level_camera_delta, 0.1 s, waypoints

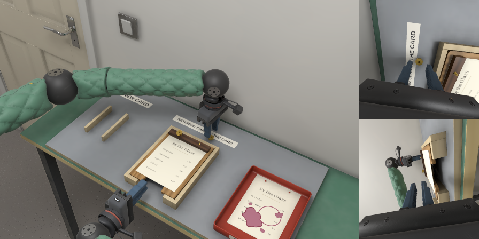R -105 932 683, 54 4 84, -2 100 -3, 13. L 113 968 947, 0 100 0, -64 0 -77, 34. Base. Camera 1026, 0 69 72, 100 0 0

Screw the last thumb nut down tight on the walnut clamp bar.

R501500500 L500512500500501501500 B500500500
